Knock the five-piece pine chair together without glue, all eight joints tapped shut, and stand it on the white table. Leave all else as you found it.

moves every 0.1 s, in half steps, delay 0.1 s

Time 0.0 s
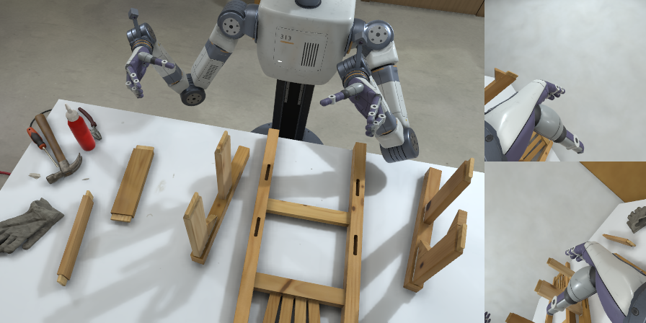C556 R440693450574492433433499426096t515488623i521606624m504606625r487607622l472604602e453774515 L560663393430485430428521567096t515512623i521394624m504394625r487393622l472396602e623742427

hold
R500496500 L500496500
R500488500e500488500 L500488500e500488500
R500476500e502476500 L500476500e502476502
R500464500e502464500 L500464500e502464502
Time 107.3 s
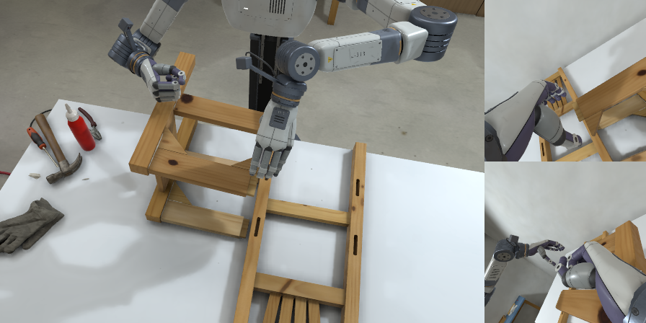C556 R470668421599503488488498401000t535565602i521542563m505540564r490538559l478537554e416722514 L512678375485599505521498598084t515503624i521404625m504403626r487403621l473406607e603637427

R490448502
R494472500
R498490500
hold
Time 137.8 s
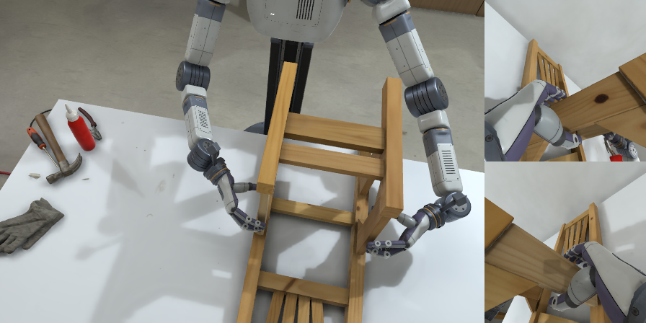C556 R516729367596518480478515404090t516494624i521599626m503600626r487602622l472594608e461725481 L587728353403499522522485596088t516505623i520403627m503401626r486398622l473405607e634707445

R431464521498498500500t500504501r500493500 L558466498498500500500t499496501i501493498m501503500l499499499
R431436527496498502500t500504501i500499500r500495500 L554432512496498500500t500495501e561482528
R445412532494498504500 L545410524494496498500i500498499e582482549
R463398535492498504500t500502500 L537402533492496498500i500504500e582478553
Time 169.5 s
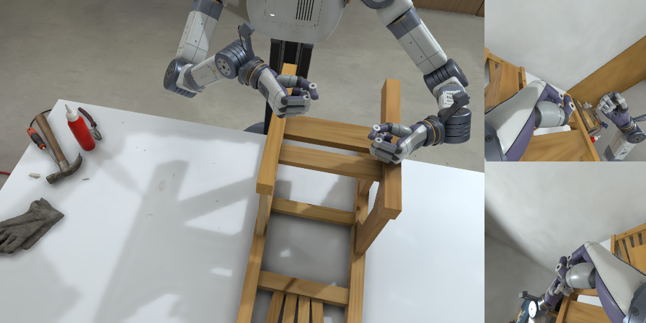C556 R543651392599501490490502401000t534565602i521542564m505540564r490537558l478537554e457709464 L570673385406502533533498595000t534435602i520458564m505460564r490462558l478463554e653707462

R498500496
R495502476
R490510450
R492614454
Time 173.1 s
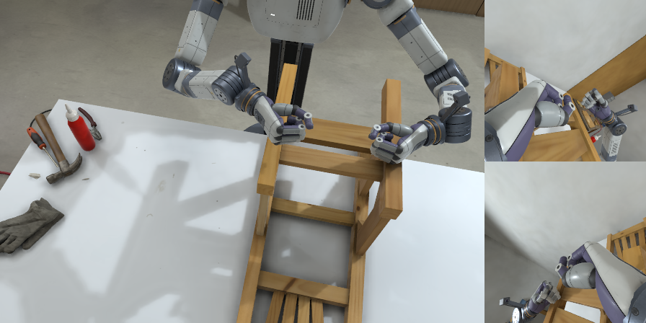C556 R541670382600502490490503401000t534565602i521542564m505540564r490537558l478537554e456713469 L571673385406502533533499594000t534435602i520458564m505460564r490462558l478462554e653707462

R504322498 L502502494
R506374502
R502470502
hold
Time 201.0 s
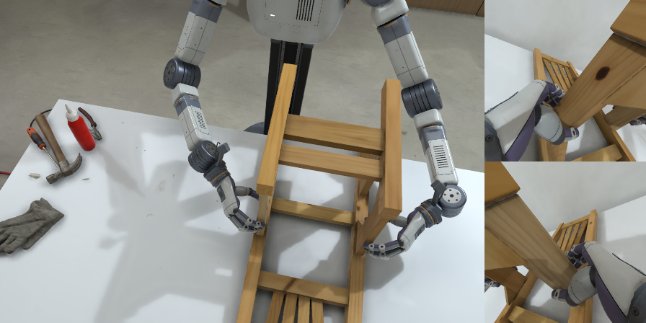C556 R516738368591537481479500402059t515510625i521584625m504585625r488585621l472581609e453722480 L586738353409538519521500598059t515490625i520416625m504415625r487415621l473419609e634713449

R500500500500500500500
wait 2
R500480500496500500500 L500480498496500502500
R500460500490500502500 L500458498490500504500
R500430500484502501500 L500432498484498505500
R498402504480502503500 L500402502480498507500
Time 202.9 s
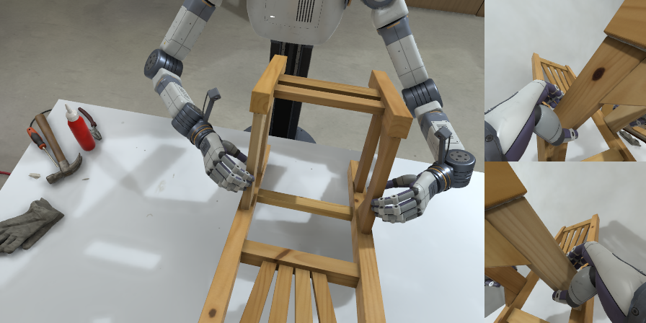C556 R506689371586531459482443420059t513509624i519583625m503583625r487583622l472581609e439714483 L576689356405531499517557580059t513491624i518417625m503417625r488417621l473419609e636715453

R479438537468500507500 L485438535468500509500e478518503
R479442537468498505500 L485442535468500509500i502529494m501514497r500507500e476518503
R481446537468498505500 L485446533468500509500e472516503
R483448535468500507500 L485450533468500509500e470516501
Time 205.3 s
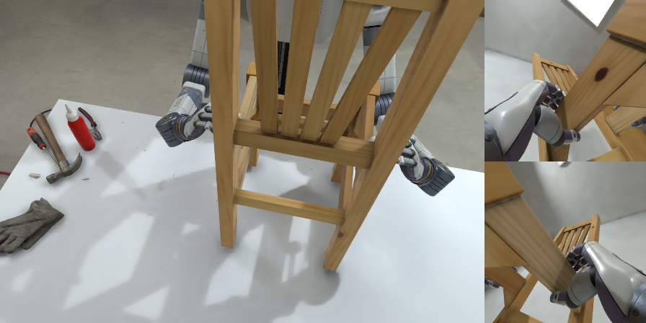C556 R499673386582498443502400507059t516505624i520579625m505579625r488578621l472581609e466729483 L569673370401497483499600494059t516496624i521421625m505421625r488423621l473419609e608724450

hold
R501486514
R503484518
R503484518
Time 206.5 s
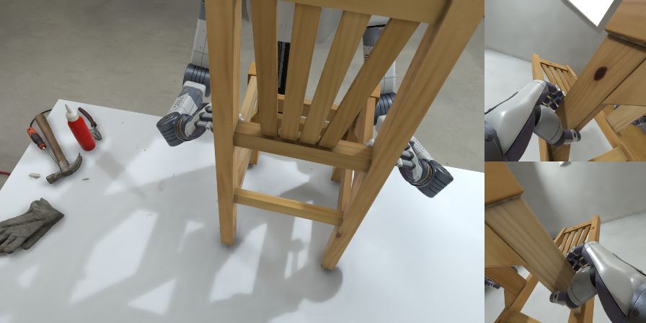C556 R500675387582499443503400506059t516504624i520579625m505579625r488578621l472581609e466730485 L569676370401498483499600493059t516496624i521421625m505421625r488423621l473419609e608725450

R502508510 L500508510r500503500
R500506510 L500508510
R500510508 L500512510r500505500
R500510506 L500510508i500528494m500512497r500508499
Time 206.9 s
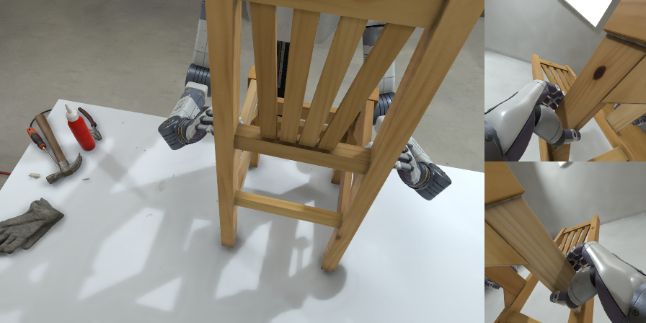C556 R500678387582497443502400508059t516505624i520580625m504579625r488578621l472581609e468731486 L569678370401497483499600492059t516494624i520420625m504420625r488422622l473419609e607725451

R500510506500498498500
Ri500471493m500487496 Lt504445482i500530493m500515496
hold
hold
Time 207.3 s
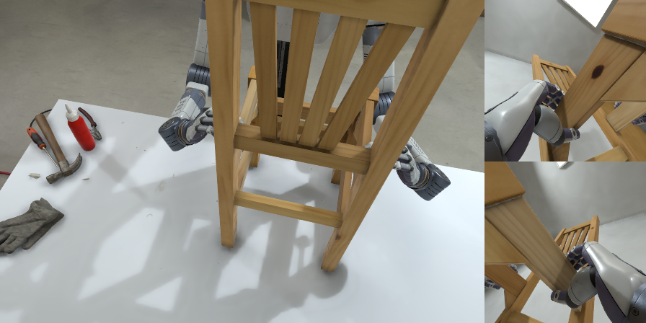C556 R500679387583496444501400508059t515507624i519582625m504581625r487580621l472581609e468731485 L569679371402497483498600492059t516492624i519418626m504418625r487420622l473419609e607725451

R500508508500500500500t502530496i501485498m500493499r500496500 L500510504t502470496i501516498m501508499r501505499
R500504508t501500500i501500500m501500500r501500500 L500506502t501500500i501500500m501500500r501500500
R502500508t500498500i500502500m500502500r500502500l500502500 L500502500502500500500t500502500i500498500m500498500r500498500l500498500
R502496508t501497499i500504500m500504500r500504500l500504500 L500500500t500504499i500496500m500496500r500496500l500495500
Rt501492499i500511500m500511500r500511500l500508500 L500500500500500500500t499511499i500490500m500490500r500490500l500490500
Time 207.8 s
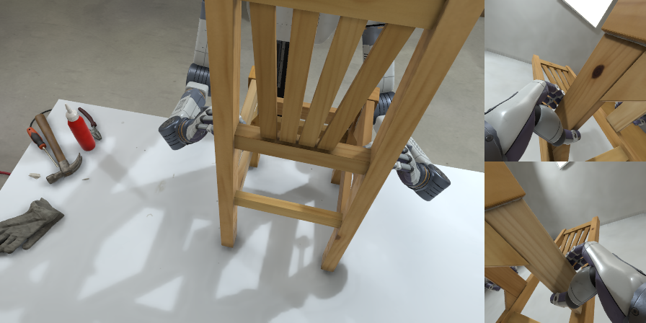C556 R500678388583496444501400508065t515503624i520583625m504582625r488581621l472582609e468731486 L570679370402497483498600492064t516495624i520415626m504416626r487419622l473418609e607725450

Rt501484498i501521499m500521500r500521500l500515496 Lt499520498i501482500m500479500r500479500l500485497
Rt501479496i501519498m500520500l500516494 Lt499519497i501484499m500480499r500479500l500484494
R498504500t500489499l500513494 L502502500t500510498i501489498m500487499l500487494
R484504509t500499500i501503499r500507500 L520502505t500501500r500493499
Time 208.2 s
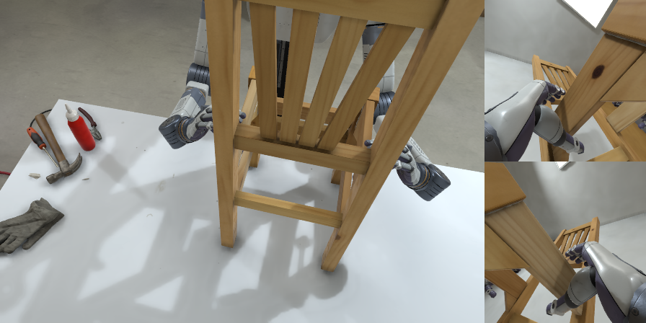C556 R500678389583496444501400508096t516484621i520604624m504604625r488602622l472598605e469731486 L570679370402496483498600492096t515514622i521398625m504396625r487397622l472401605e607725450

R465502523t499505502 L542502508t500498501
R449502536l500502499e465506531 L562500512
R438502544e461506537 L574500513t500498501e544496510
R438504542e465504537 L574502513e544494508
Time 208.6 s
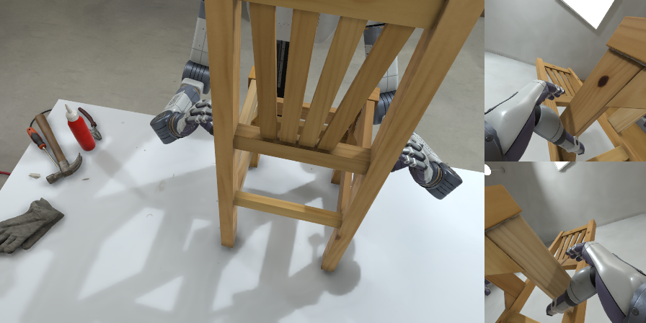C556 R492678394583496444501400508096t515487623i521605624m504606625r487607622l472604602e465732490 L579679372402497483498600492096t515513623i521395624m504394625r487393621l472396602e611725451

R445502538 L568502511e536494507
R455502530 L554502508e528494505
R465502523 L540500507
R482500511 L522500505
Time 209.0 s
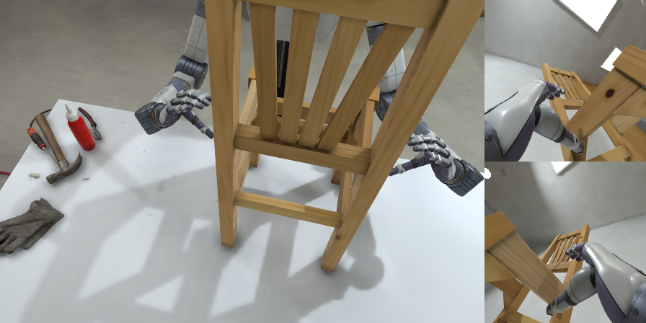C556 R481679402583496444501400508096t515487623i521605624m504606625r487607622l472604602e458733497 L592679374402497483498600492096t515512623i521395624m504394625r487393621l472396602e619724452

R494500504
hold
hold
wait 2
R500500496
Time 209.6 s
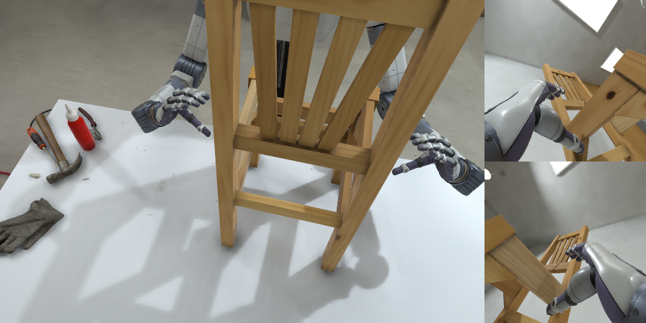C556 R479679403583496444501400508096t515487623i521605624m504606625r487607622l472604602e457733498 L594679375402497483498600492096t515512623i521395624m504394625r487393621l472396602e620723453

R498502492
R498504492
hold
hold
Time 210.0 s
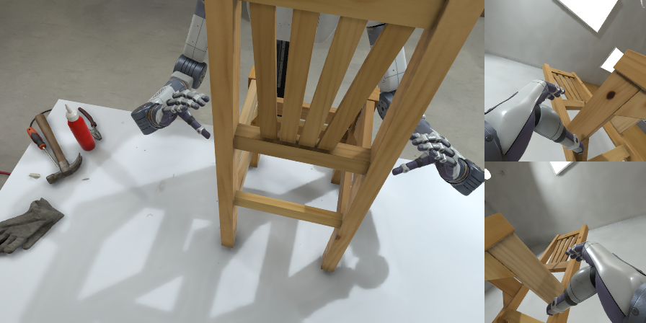C556 R479680401583496444501400508096t515487623i521605624m504606625r487607622l472604602e457733497 L594679375402497483498600492096t515512623i521395624m504394625r487393621l472396602e620723453

hold
hold
hold
hold
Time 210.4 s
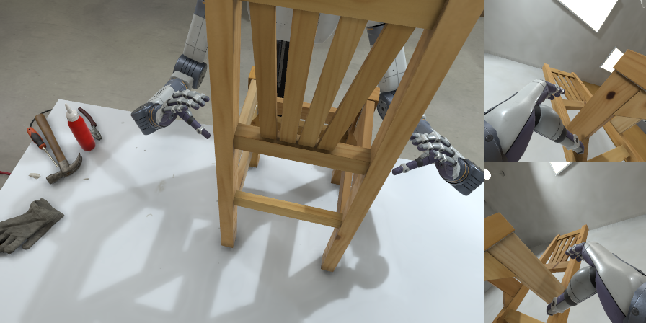C556 R479679402583496444501400508096t515487623i521605624m504606625r487607622l472604602e457733497 L594679375402497483498600492096t515512623i521395624m504394625r487393621l472396602e620723453

hold
hold
hold
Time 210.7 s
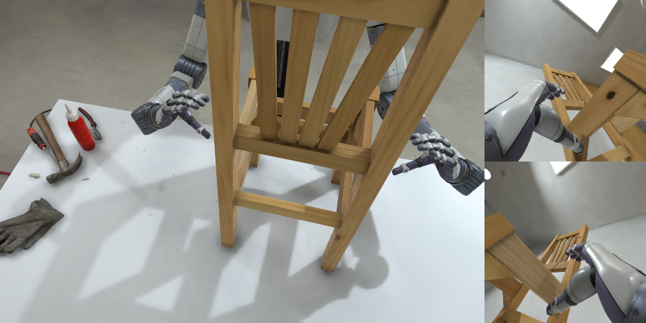C556 R479679402583496444501400508096t515487623i521605624m504606625r487607622l472604602e457733497 L594679375402497483498600492096t515512623i521395624m504394625r487393621l472396602e620723453

hold
hold
hold
hold
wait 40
done
